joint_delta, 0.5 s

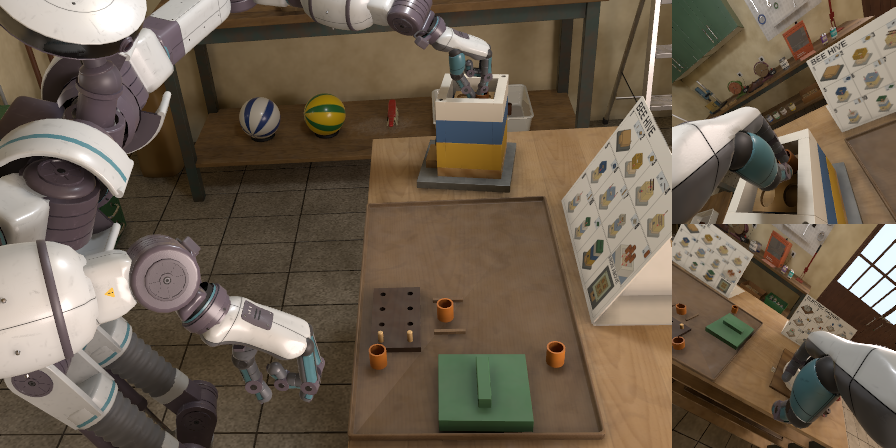R joints 88 122 -63 141 81 -54 37, 396 -499 281, -1 0 -100, 99 -13 -1, 21, tips 21 29 153, 23 86 155, 9 55 93. L joints 128 65 -111 97 66 -49 48, 822 429 229, 11 0 -99, -99 -7 -11, 0, tips 22 -50 152, 25 -68 154, 9 -56 78. Torso joints 487. Base. Camera 516 -1236 1054, -3 82 -57, 99 -4 -10

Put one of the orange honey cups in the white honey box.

R500500500500500500500499t500500500i500500500m500500500 L503498486500495510507500t502492497i501508497m500500500 B500500500
